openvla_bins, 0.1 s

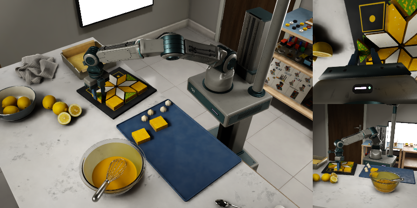R -279 -45 1475, -1 74 67, 71 -47 53, 35. Base. Camera 1004, 1 -74 -67

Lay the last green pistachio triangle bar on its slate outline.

128 130 130 128 128 128 78 128 128 128
